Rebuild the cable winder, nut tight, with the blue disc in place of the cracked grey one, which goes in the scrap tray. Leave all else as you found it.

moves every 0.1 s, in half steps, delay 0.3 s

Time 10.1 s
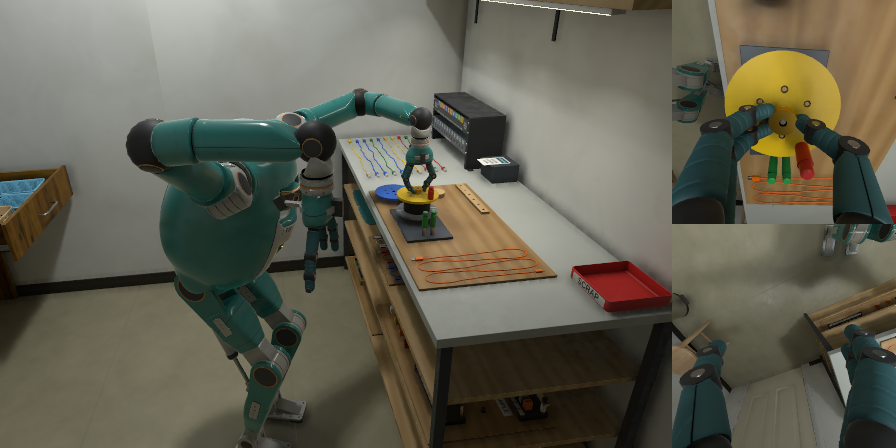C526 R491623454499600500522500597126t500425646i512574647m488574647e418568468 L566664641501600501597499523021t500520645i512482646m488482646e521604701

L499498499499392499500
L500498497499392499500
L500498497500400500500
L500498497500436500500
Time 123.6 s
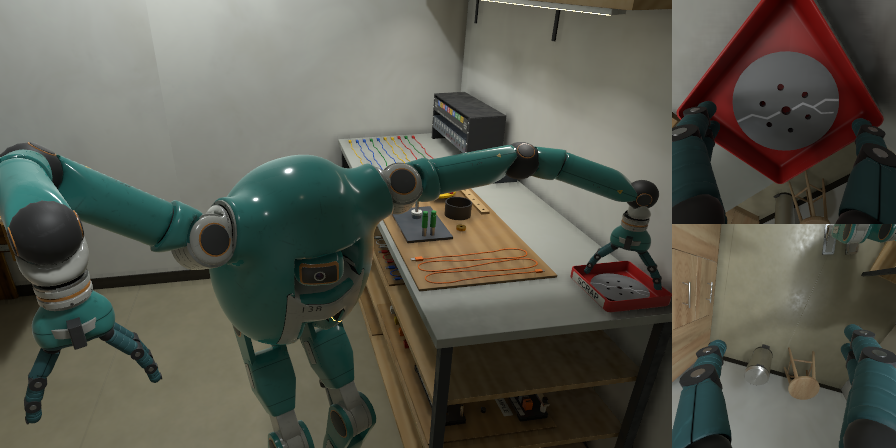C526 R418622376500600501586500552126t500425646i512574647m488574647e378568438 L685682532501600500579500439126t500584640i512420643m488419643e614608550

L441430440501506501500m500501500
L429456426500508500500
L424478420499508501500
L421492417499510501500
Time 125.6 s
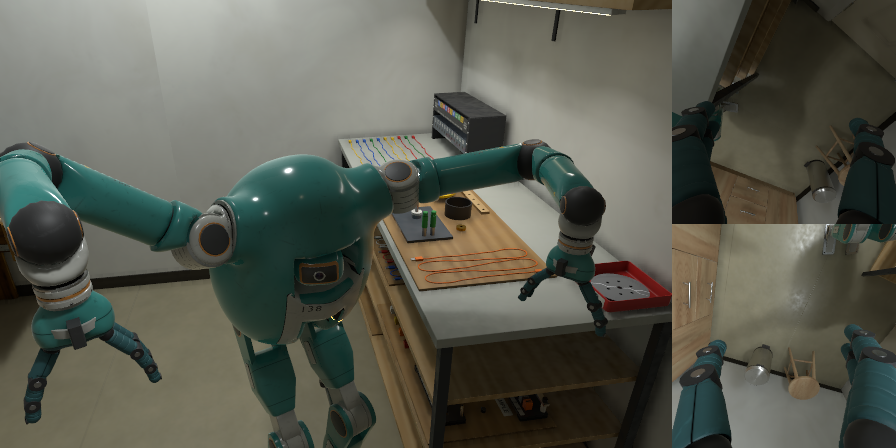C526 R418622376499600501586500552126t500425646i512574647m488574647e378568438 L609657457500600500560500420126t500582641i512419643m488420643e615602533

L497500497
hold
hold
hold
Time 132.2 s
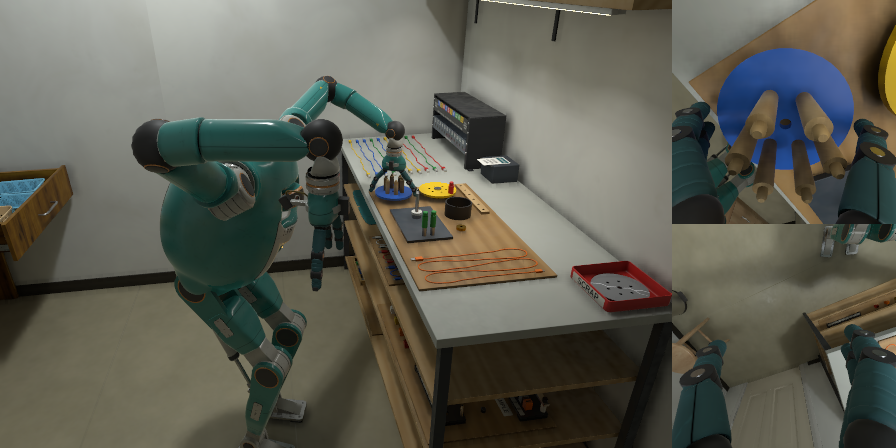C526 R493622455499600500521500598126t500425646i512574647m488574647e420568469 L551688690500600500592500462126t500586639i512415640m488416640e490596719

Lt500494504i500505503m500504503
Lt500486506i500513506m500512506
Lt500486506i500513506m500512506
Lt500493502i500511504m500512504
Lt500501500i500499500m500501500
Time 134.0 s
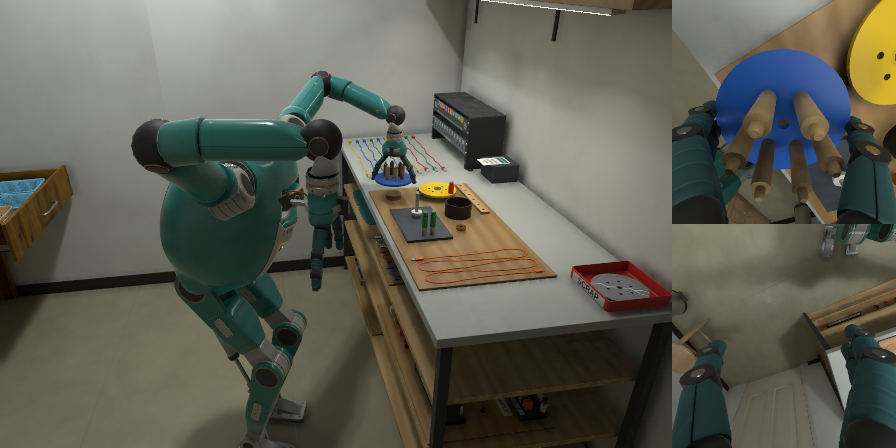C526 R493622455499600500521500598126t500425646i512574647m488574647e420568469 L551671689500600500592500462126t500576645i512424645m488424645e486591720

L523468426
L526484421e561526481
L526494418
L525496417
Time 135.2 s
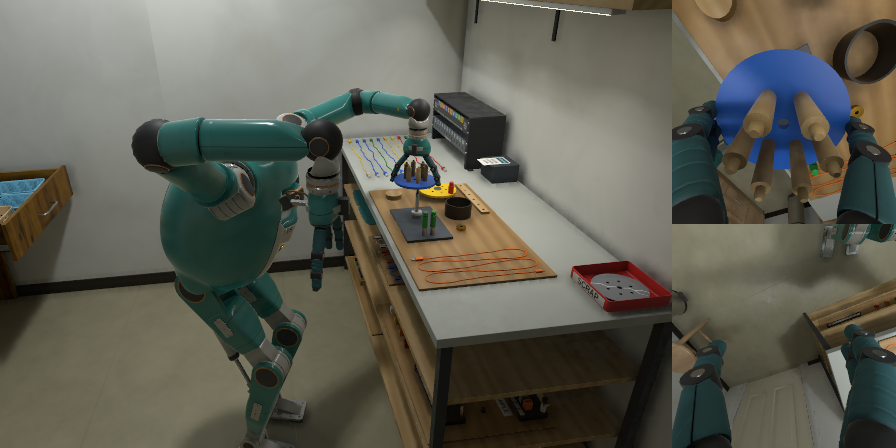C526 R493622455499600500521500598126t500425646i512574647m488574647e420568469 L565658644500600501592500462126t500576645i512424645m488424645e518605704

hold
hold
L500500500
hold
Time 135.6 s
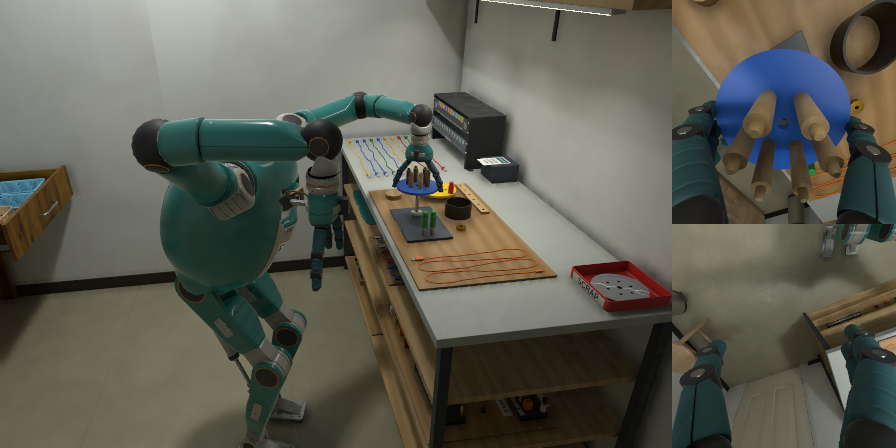C526 R493622455499600500521500598126t500425646i512574647m488574647e420568469 L566661641500600500592500461126t500576645i512424645m488424645e521607701

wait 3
L501500501
hold
L504502502499498501500
L503506500
L500510500500500500500
L499512499
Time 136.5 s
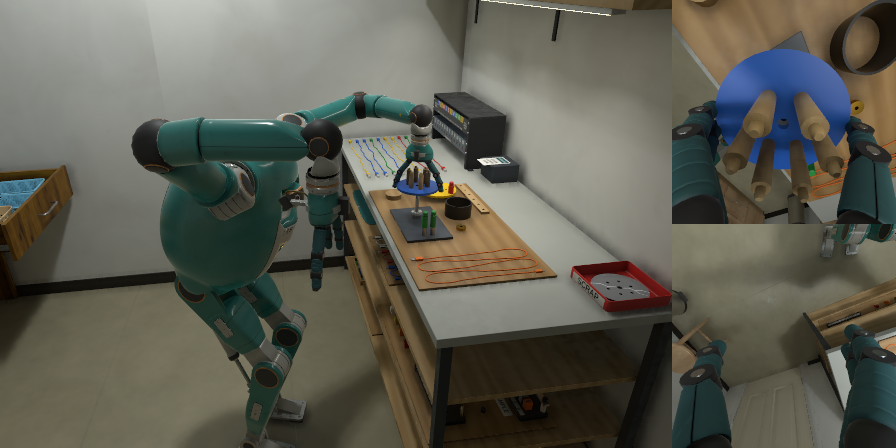C526 R493622455499600500521500598126t500425646i512574647m488574647e420568469 L566661641500600500592500461126t500576645i512424645m488424645e521607701

L500510500
L500510500
L500510500
hold
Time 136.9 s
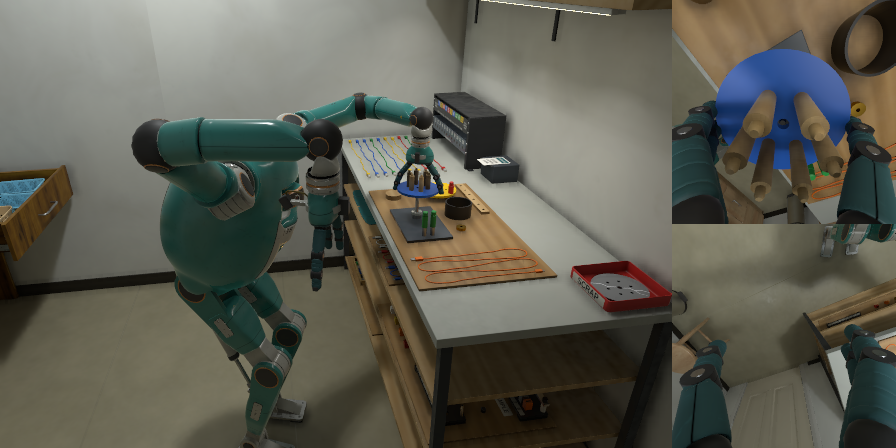C526 R493622455499600500521500598126t500425646i512574647m488574647e420568469 L566664641500600500592500461126t500576645i512424645m488424645e521608701

hold
hold
hold
hold
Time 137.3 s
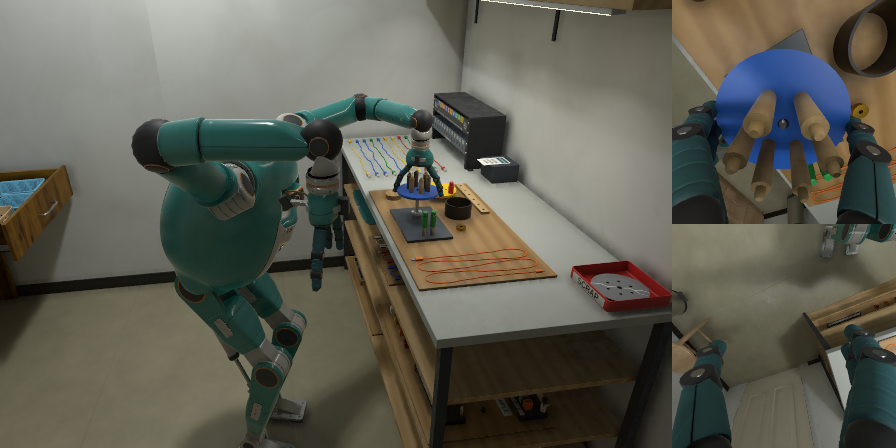C526 R493622455499600500521500598126t500425646i512574647m488574647e420568469 L566665641500600500592500461126t500576645i512424645m488424645e521609701

L500500500
hold
L497502500
L497506500500502500500e499494501
L500510500
L500510500
L499508499
L499506499
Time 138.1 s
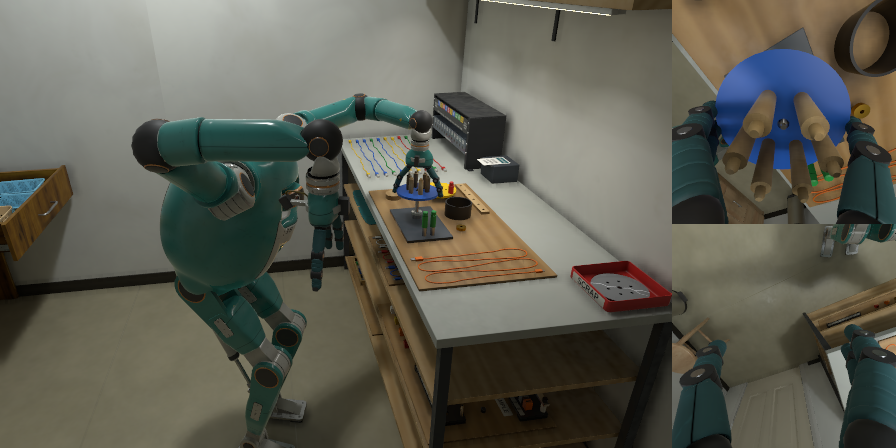C526 R493622455499600500521500598126t500425646i512574647m488574647e420568469 L566666641500600500592500461126t500576645i512424645m488424645e521608701

L500502500
hold
hold
L500506500
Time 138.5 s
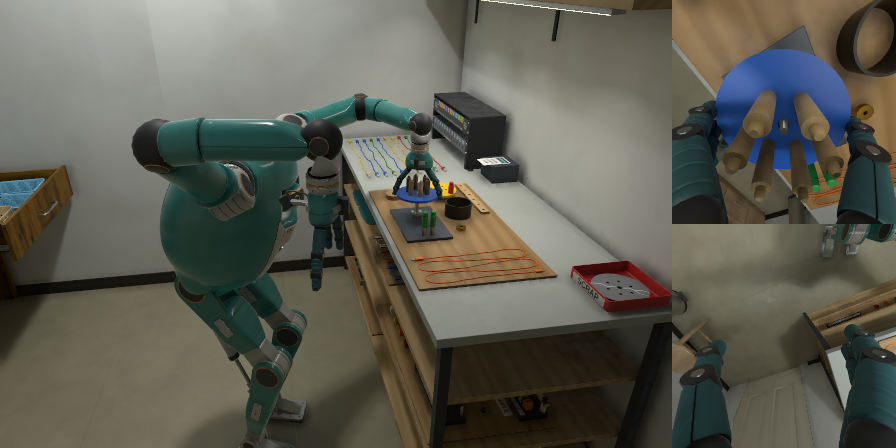C526 R493622455499600500521500598126t500425646i512574647m488574647e420568469 L566668641500600500592500461126t500576645i512424645m488424645e521609701

L500518500
L500534500
L500546500
L500550500
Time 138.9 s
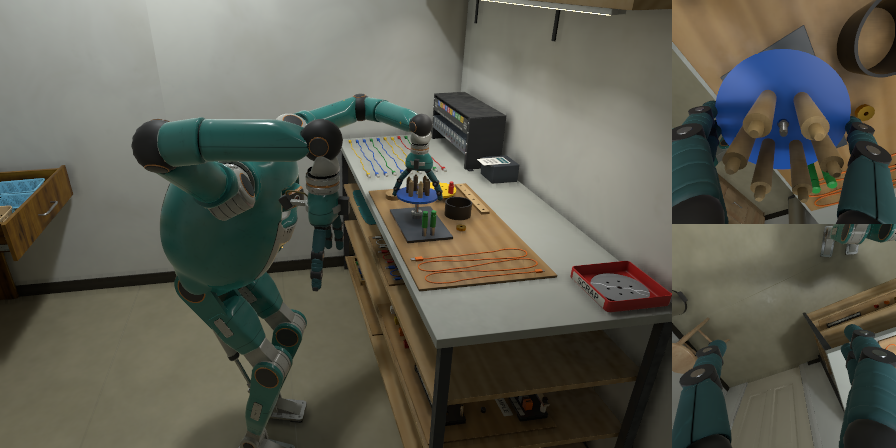C526 R493622455499600500521500598126t500425646i512574647m488574647e420568469 L566669641500600500592500461126t500576645i512424645m488424645e521609701

L500548500
L500534500
L500520500
hold
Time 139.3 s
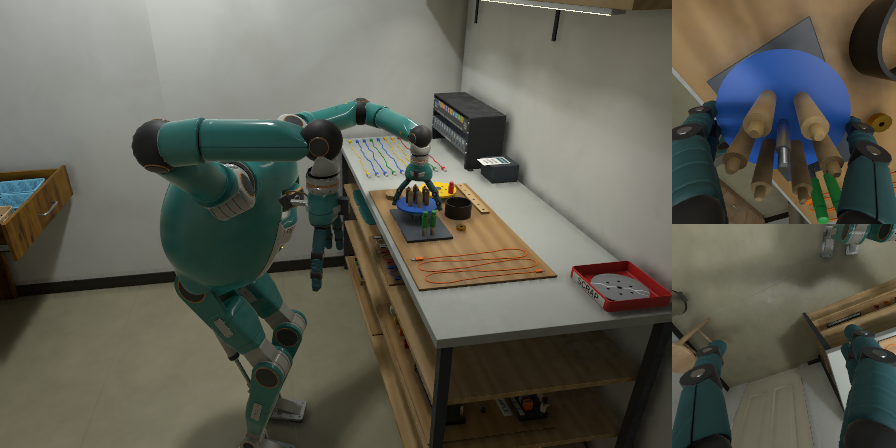C526 R493622455499600500521500598126t500425646i512574647m488574647e420568469 L566679641500600500592500461126t500576645i512424645m488424645e521613701

hold
hold
hold
hold
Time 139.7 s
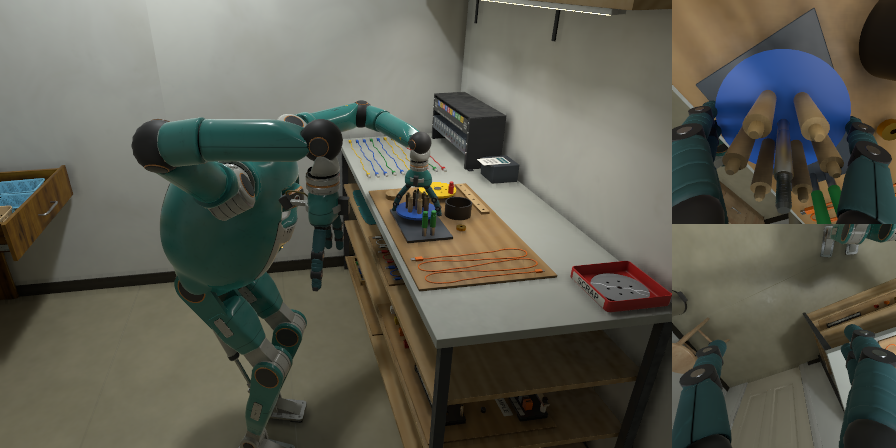C526 R493622455499600500521500598126t500425646i512574647m488574647e420568469 L566683641500600500592500461126t500577645i512424645m488424645e521615701

hold
L500500500t500490504i500508503m500508503
Lt500501500i500500501m500500501
L500500500500502500500t500501499i500498499m500498499
L500498500t500502499i500497498m500497498
L500490500500500500500t500503498i500497497m500497497
L500474500500498500500t500506496i500495496m500495496
L500444500t500504497i500497498m500497498
L501416499
L510404502
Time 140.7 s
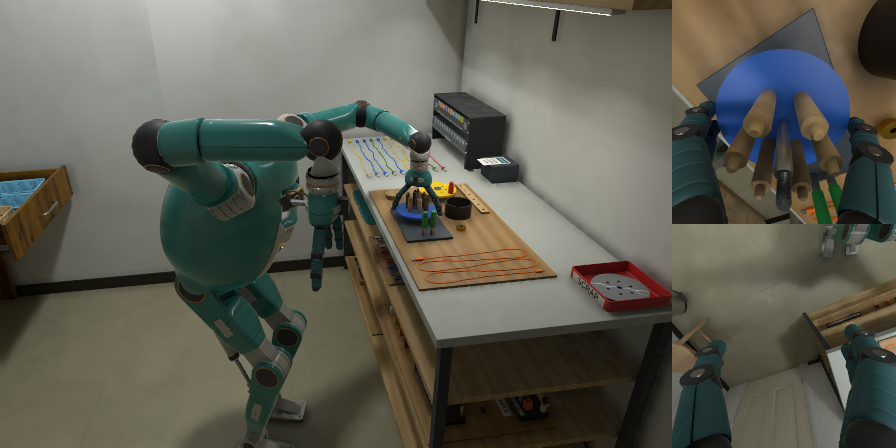C526 R493622455499600500521500598126t500425646i512574647m488574647e420568469 L566682641500600500592500460126t500580643i512421644m488421644e521615701

L527408506t500500501
L556436515500502500500
L584464522500504500500e531490462
L600488526500506500500t500499500
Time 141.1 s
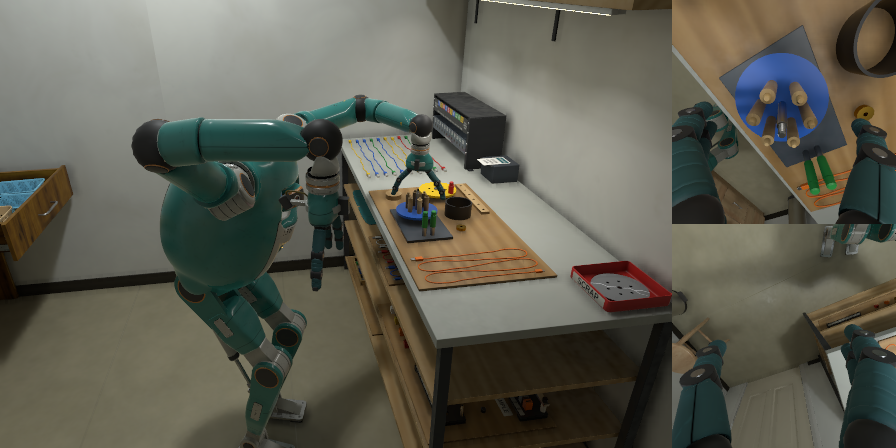C526 R493622455499600500521500598126t500425646i512574647m488574647e420568469 L567667641500600500592500461126t500584640i512418641m488418641e521609701

L605500525
L599526524503504500500
L589540522501504499500
L564560515
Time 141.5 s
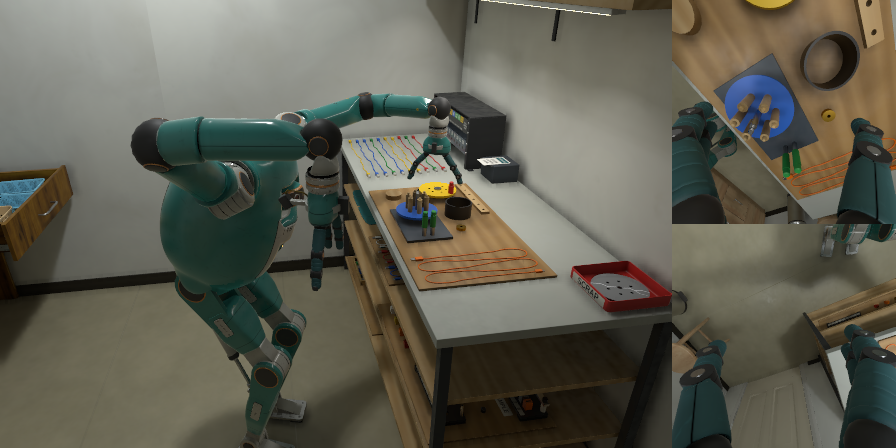C526 R493622455499600500521500598126t500425646i512574647m488574647e420567468 L583657645500600499591500458126t500583641i512418641m488418641e526606694

L539570511500502497500
L517556507
L505530503
L500512500501500499500
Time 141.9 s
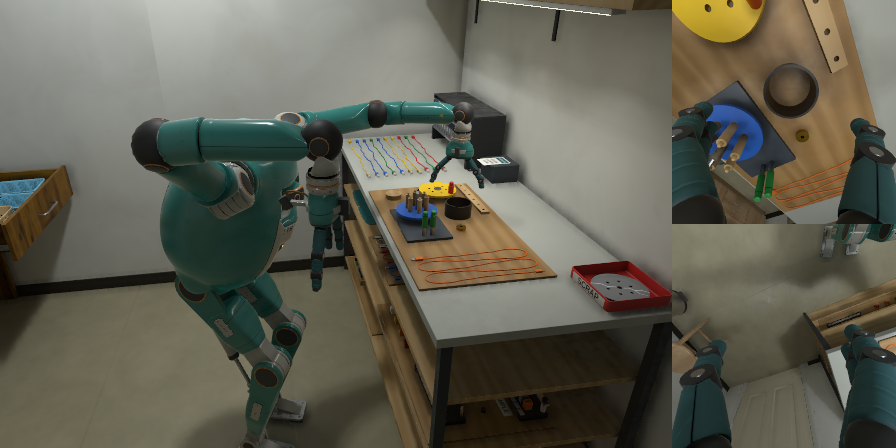C526 R493623455499600500521500598126t500425646i512574647m488574647e420567468 L601664649499600499590501456126t500583641i512418642m488418641e534611681

hold
hold
hold
hold
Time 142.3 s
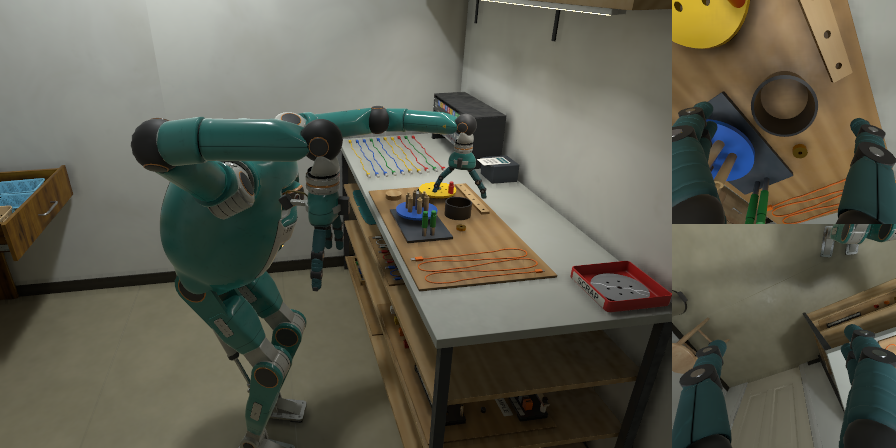C526 R493622455499600500521500598126t500425646i512574647m488574647e420567468 L603672650500600500590500456126t500583641i512418642m488418641e535615680

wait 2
L500504500t500493505i500507505m500507505
L500510500t500489505i500511505m500511505
L500522500t500488504i500512504m500512504
L500534500t500490501i500513502m500513502
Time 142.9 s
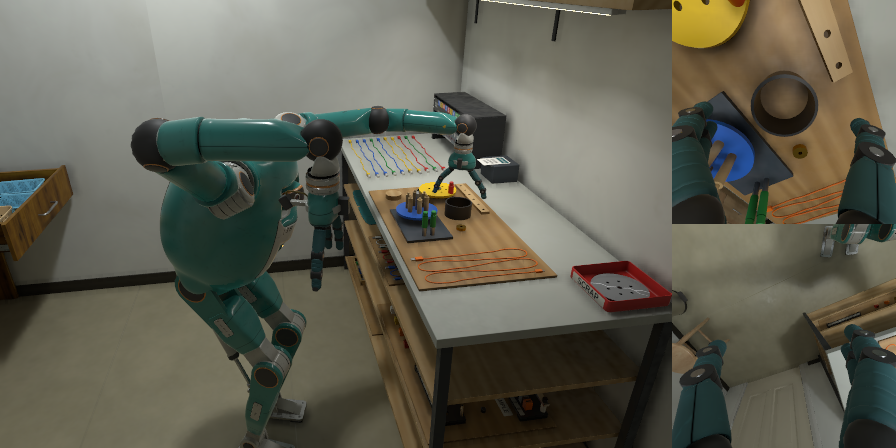C526 R493622455499600500521500598126t500425646i512574647m488574647e420567468 L603673650500600500590500456126t500583641i512418642m488418642e535615680

L499540501t500496500i500513501m500513501
L500536500i500505500m500505500
L500526500t500498500i500504500m500504500
L500518500t500494500i500499500m500500499
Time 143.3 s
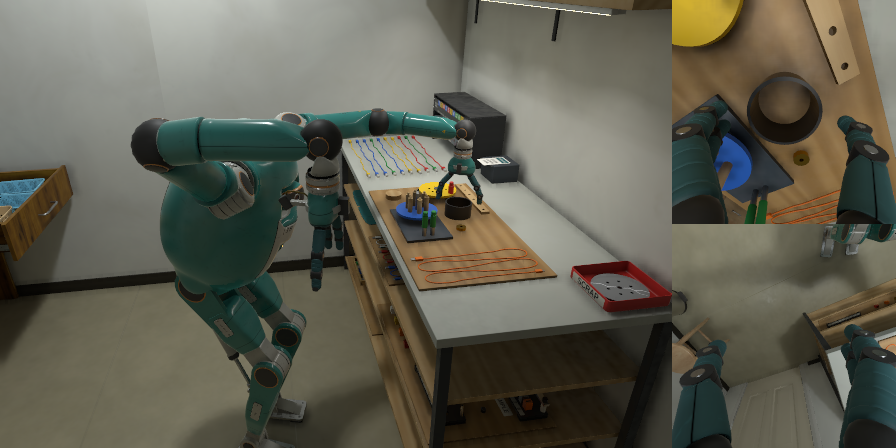C526 R493622455499600500521500598126t500425646i512574647m488574647e420567468 L603678650500600500590500456119t500569646i512433647m488433647e535617680

Lt500496502i500505501m500505501
L500504500t500498500i500502500m500502500
Lt500498500i500500499
Lt500492501i500504501m500506501
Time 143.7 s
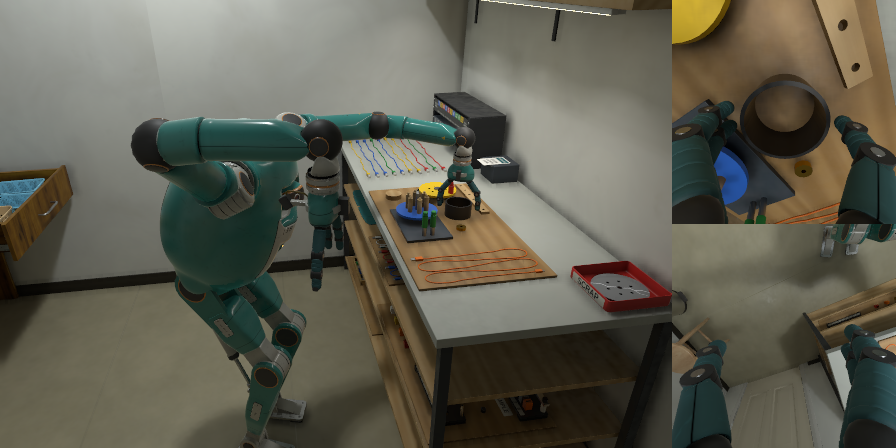C526 R493622455499600500521500598126t500425646i512574647m488574647e420567468 L603683650500600500590500456110t500565646i512437647m488438647e535620680

Lt500498499i500500499m500499500
Lt500497500i500504500m500503500
Lt500500498i500501499m500501499
Lt500491499i500509500m500510499
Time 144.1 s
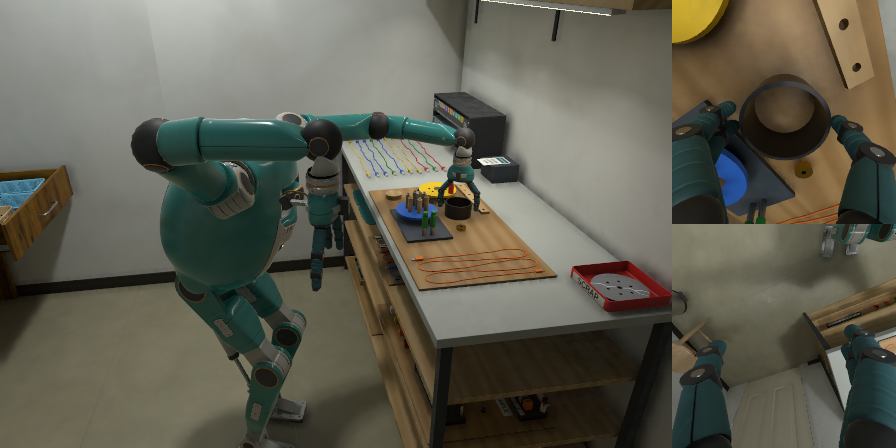C526 R493622455499600500521500598126t500425646i512574647m488574647e420567468 L603684650500600500590500456102t500560647i512441647m488442647e535620680

Lt500490500i500511500m500511500
Lt500490500i500505500m500505500
Lt500503500i500505500
Lt500501500i500502500m500503500
Lt500496501i500507500m500508500
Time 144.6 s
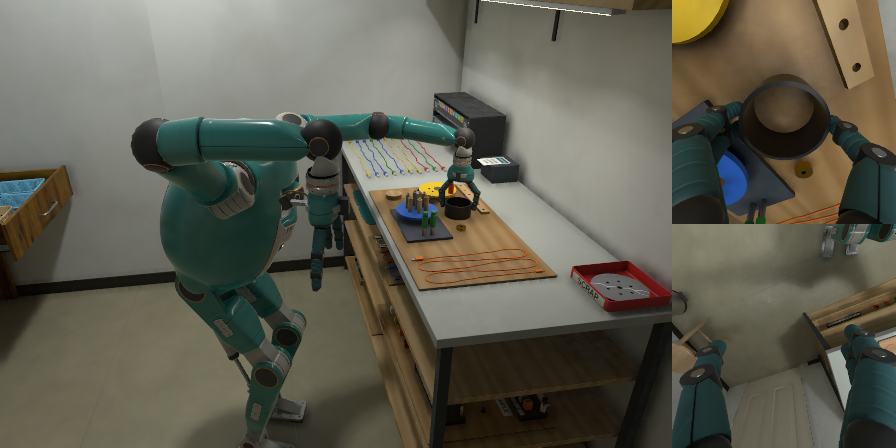C526 R493622455499600500521500598126t500425646i512574647m488574647e420567468 L603683650500600500590500456086t500553646i512450647m488450647e535620680

Lt500488501i500510500m500511500
L500498500t500487501m500510500
L500486500t500484500i500513500m500513500
L500468500
L500434500
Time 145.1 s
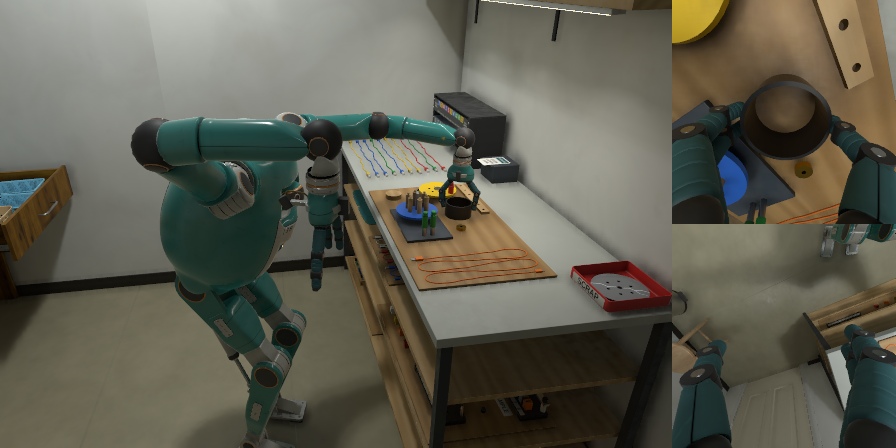C526 R493622455499600500521500598126t500425646i512574647m488574647e420567468 L603683650500600500590500456086t500555646i512452647m488452647e535620680

L497406500
L485392495500494500500
L468394491500486500500
L444414485500476500500
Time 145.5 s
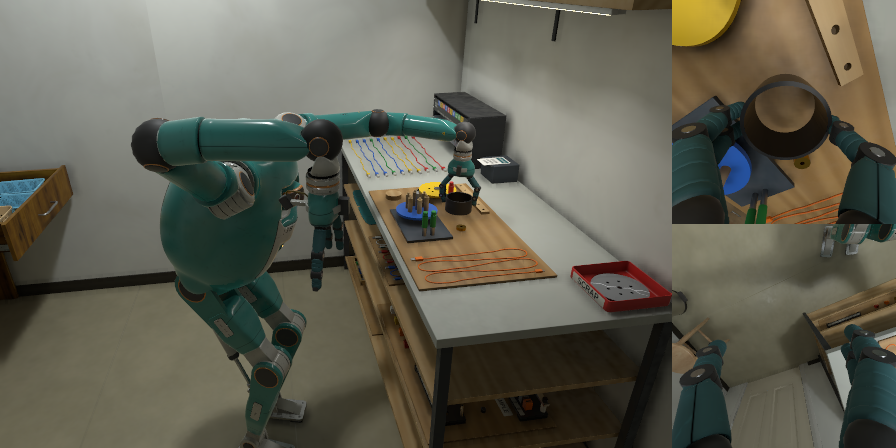C526 R493622455499600500521500598126t500425646i512574647m488574647e420567468 L603676650500600500590500456084t500553646i512452647m488452647e535617680

L425442481499466501500
L415470479500460503500
L412488479500460503500
L412498476499460501500
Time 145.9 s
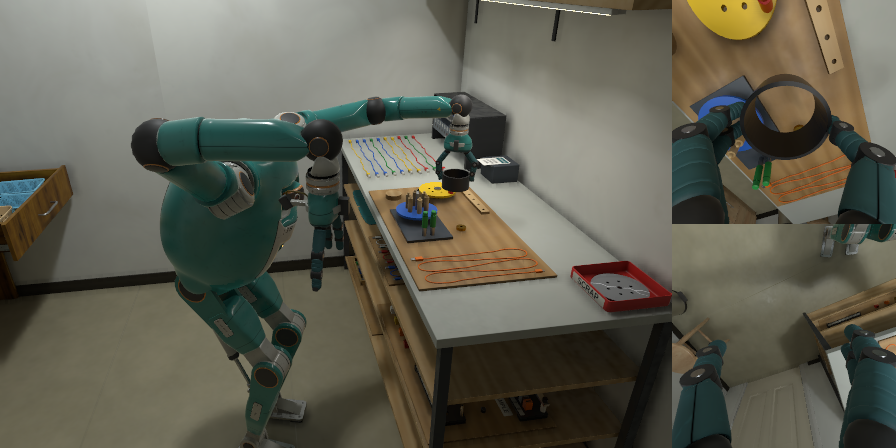C526 R493622455499600500521500598126t500425646i512574647m488574647e420567468 L596655648501600500594499465084t500553646i512452647m488452647e532607685

L414504478499460501500
L426516480500466503500e476488527
L443530484500474503500e480498523
L468532491499484501500e491504511
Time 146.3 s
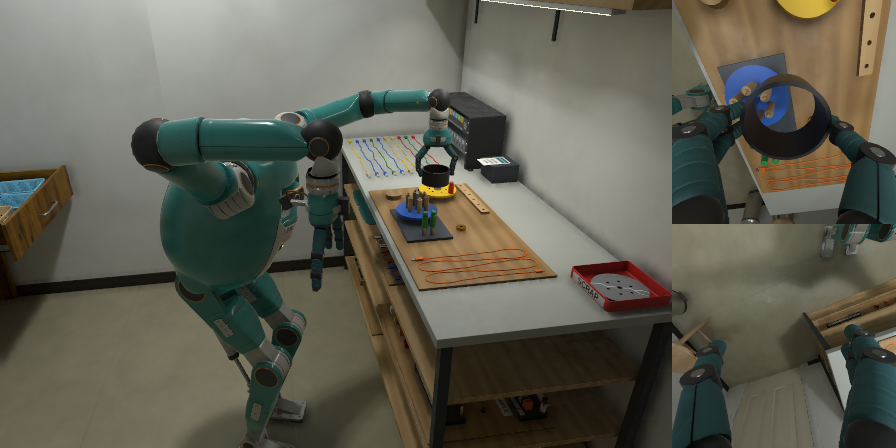C526 R493622455499600500521500598126t500425646i512574647m488574647e420567468 L580650644501600500599499489084t500553646i512452647m488452647e525604696

L487526498
L499512499
hold
hold
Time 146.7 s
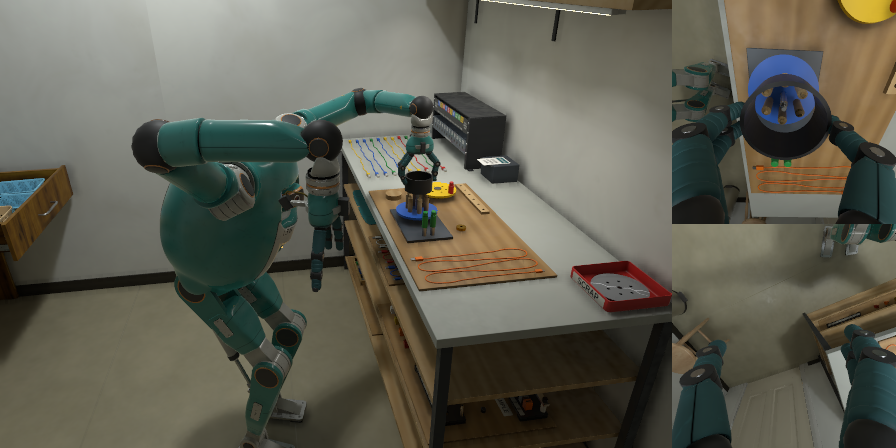C526 R493623455499600500521500598126t500425646i512574647m488574647e420568469 L565656641500600500599500513084t500553646i512452647m488452647e520604700

hold
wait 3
L501500501
hold
L500504503
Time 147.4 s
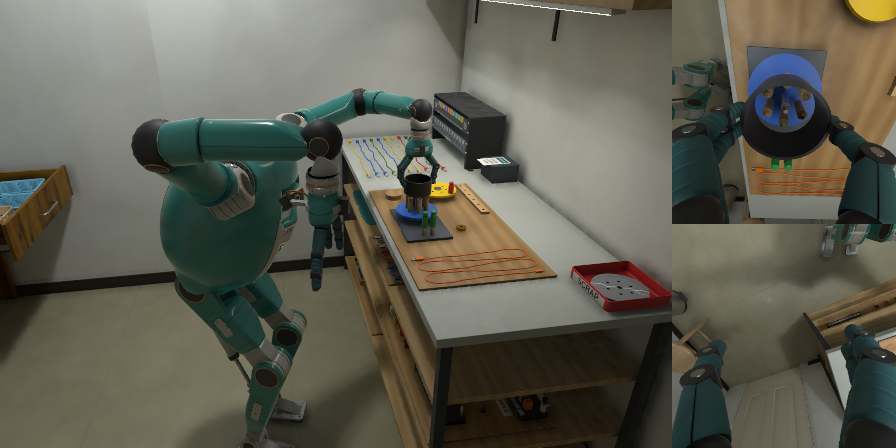C526 R493622455499600500521500598126t500425646i512574647m488574647e420568469 L565657641500600500599500514084t500553646i512452647m488452647e520604701

L501508501
L500512500
L500512500
L500512500
L500510500
L500510500
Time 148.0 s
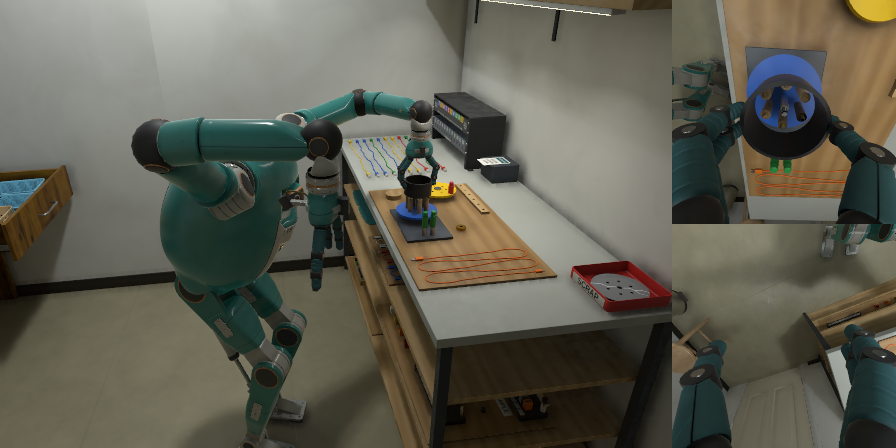C526 R493622455499600500521500598126t500425646i512574647m488574647e420568469 L565659641500600500599500514084t500553646i512452647m488452647e520605701

L500510500
hold
L500502500
L500500500499500499500
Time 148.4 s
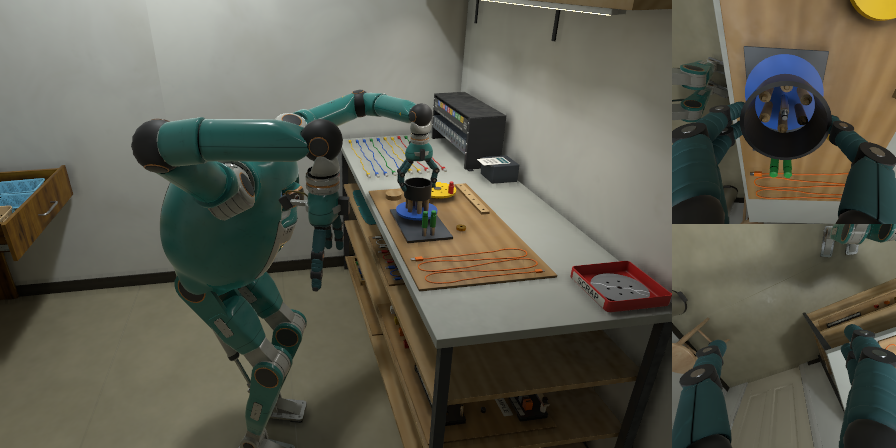C526 R493622455499600500521500598126t500425646i512574647m488574647e420568469 L565661641500600500599500514084t500553646i512452647m488452647e520606701

hold
hold
L500510500
L500522500
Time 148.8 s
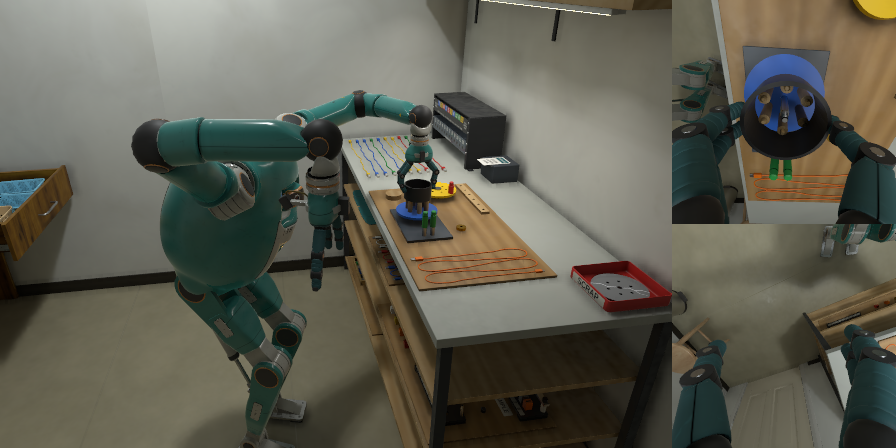C526 R493622455499600500521500598126t500425646i512574647m488574647e420568469 L565662641500600500599500513084t500553646i512452647m488452647e520606701

L500540500
L500550500
L500540500
L500524500
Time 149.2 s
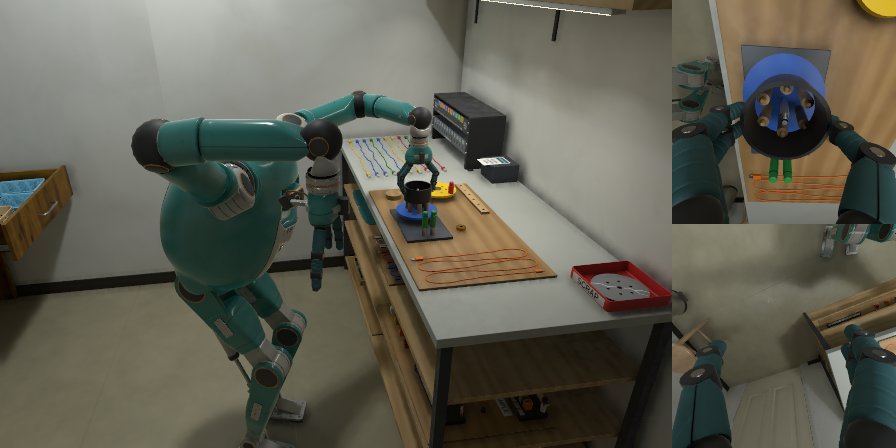C526 R493622455499600500521500598126t500425646i512574647m488574647e420568469 L565664641501600499599500514084t500553646i512452647m488452647e520607702

L500510500
hold
L500500500
hold
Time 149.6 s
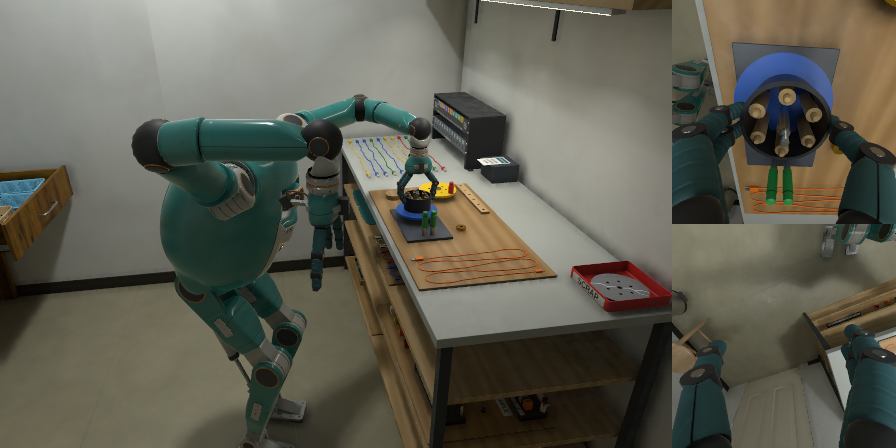C526 R493622455499600500521500598126t500425646i512574647m488574647e420568469 L566672641501600499599500514084t500553646i512452647m488452647e520610702

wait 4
Lt500493500i500506500m500507500
L500500500500498500500t500501500i500500501m500500501
Lt500501500i500498500m500498500
L500498500t500502500i500497500m500497500
L500490500t500503500i500496500m500496500
L500476500500502500500t500507500i500492500m500492500
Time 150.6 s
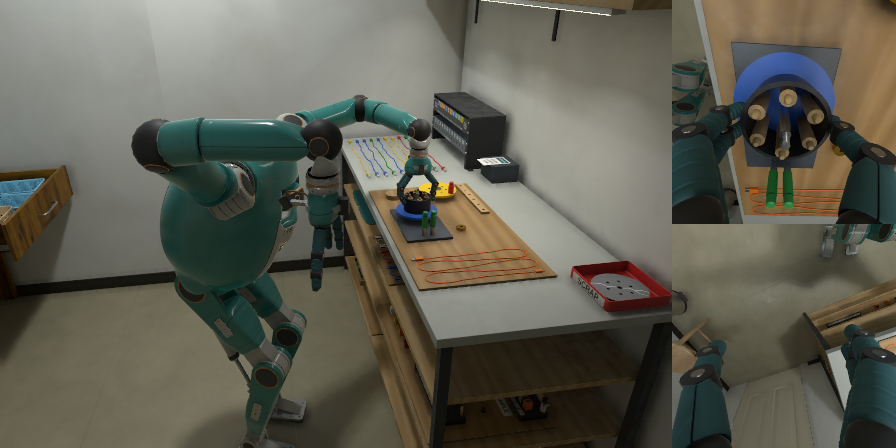C526 R493622455499600500521500598126t500425646i512574647m488574647e420568469 L565673641501600499599500514085t500555646i512452647m488452647e520610702

L501448504500500500500t500504500
L506426513500496500500
L520434538500486500500t500499500
L534460566500476503500
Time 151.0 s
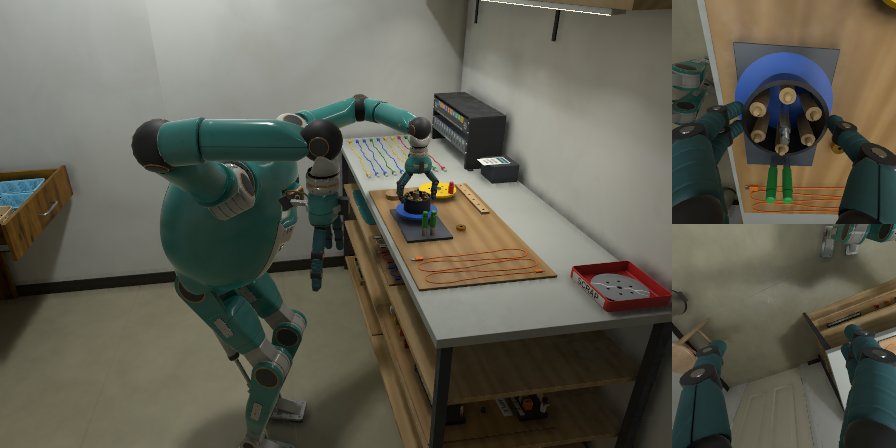C526 R493622455499600500521500598126t500425646i512574647m488574647e420568469 L565671641501600499599500514094t500558646i512447647m488447647e520609702

L543482585500470503500
L547496592500466500500
L549500595501464499500
L549500595501464499500
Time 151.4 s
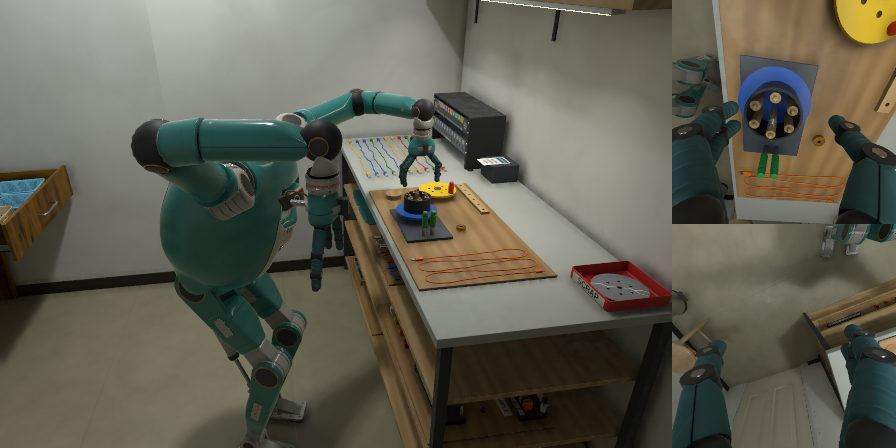C526 R493622455499600500521500598126t500425646i512574647m488574647e420568469 L570658649500600499597500524100t500559646i512443647m488443647e518605703

L548500596501466501500e500496500
L548504596501466501500
L548514591501466499500
L545530583501470499500
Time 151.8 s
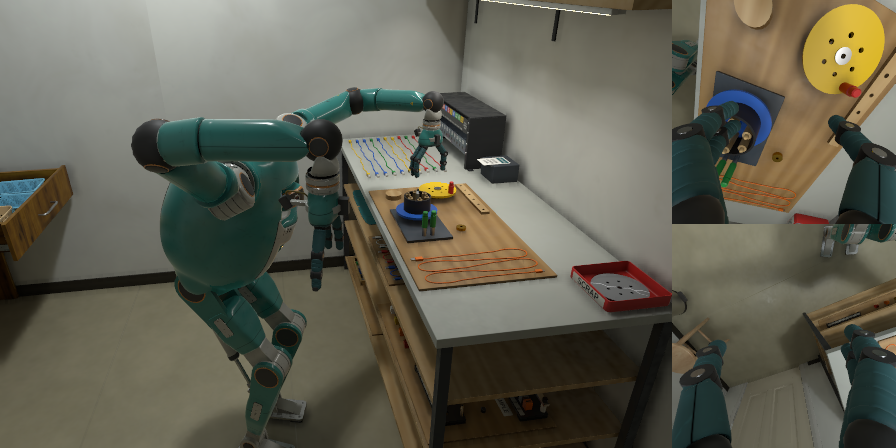C526 R493622455499600500521500598126t500425646i512574647m488574647e420568469 L580657669500600499588500548100t500559646i512443647m488442647e515604706

L532550560501478499500
L519562537501486499500
L509550516
L502526506
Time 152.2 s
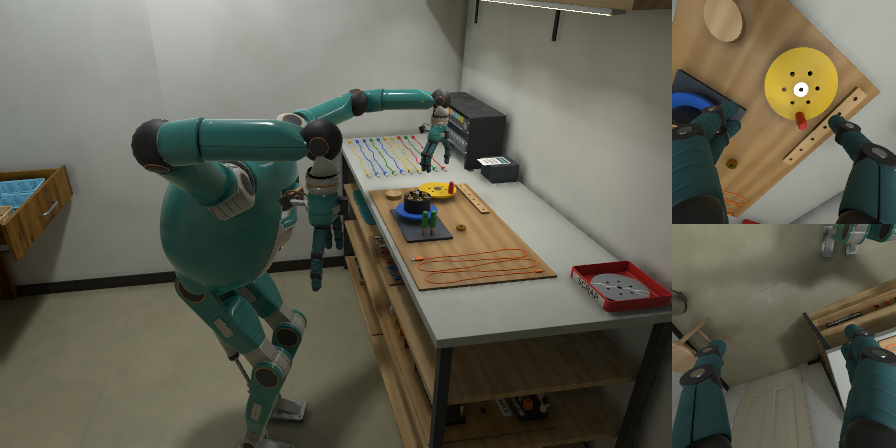C526 R493622455499600500521500598126t500425646i512574647m488574647e420568469 L591660688499600499574501568100t500559646i512443647m488442647e518606704

L500510500
L499502499500500500500
hold
L501500499
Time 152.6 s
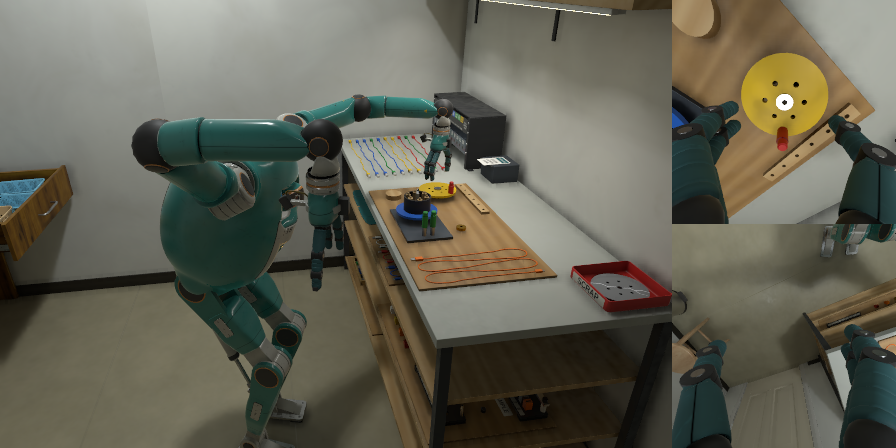C526 R493622455499600500521500598126t500425646i512574647m488574647e420568469 L593670693500600500569501572100t500559646i512443647m488442647e519610703

hold
L500500500
hold
hold
hold
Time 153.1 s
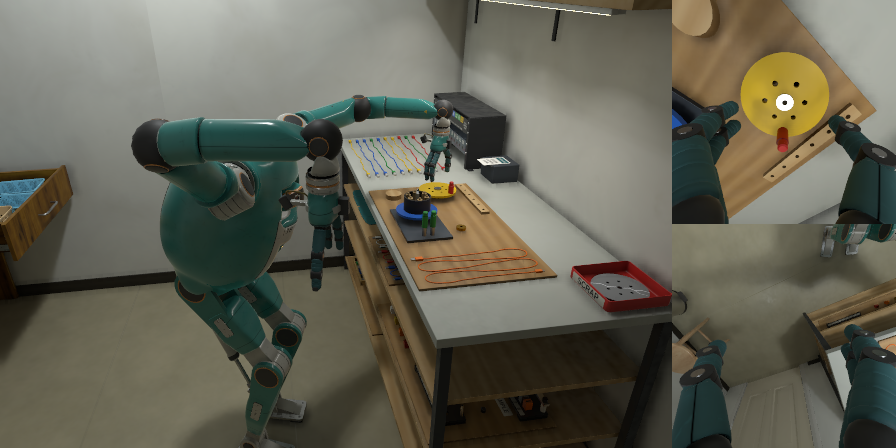C526 R493622455499600500521500598126t500425646i512574647m488574647e420568469 L593671693500600500569501572100t500559646i512443647m488442647e519610703

hold
L500506500t500508500i500491500m500491500
L500514500t500514500i500483499m500483499
L500536500t500523495i500476494m500476494
L500554500t500518493i500481493m500481493
L500560500t500512494
L500556500501502499500i500495497m500495497
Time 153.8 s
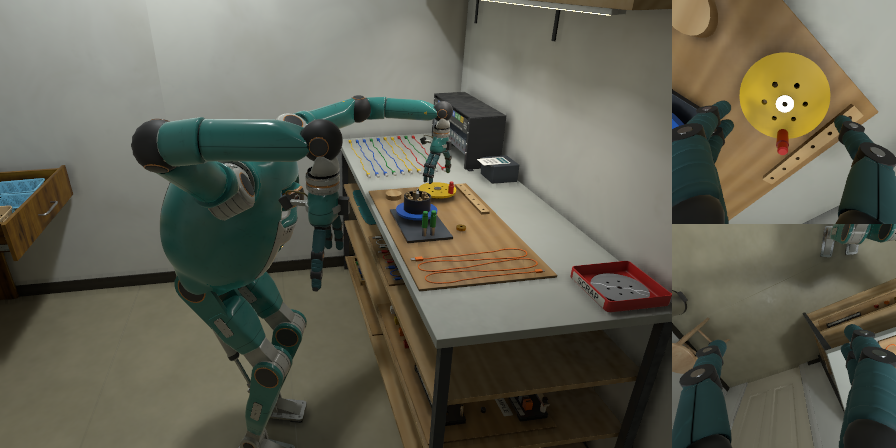C526 R493622455499600500521500598126t500425646i512574647m488574647e420568469 L593673693500600500569501572122t500570646i512430647m488430647e519611703

L500542500
L499526499
L500514500
L500508500
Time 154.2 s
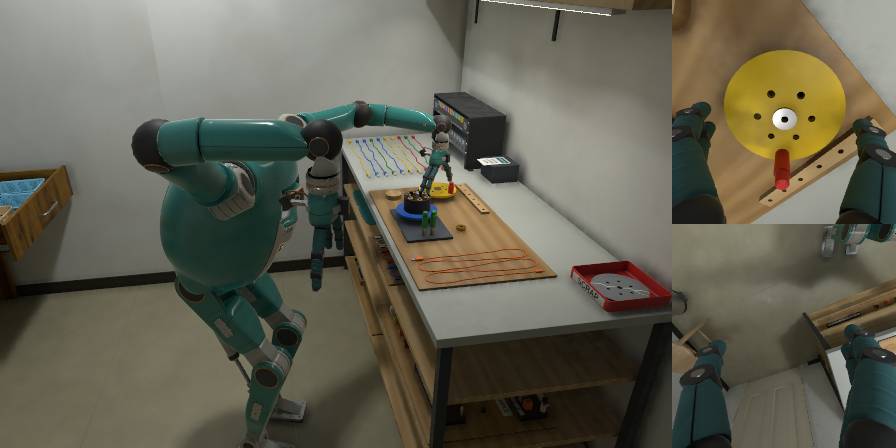C526 R493622455499600500521500598126t500425646i512574647m488574647e420568469 L593685693500600500570500571126t500585639i512416641m488416641e520615703

hold
hold
hold
Lt500491506i500508505m500508505
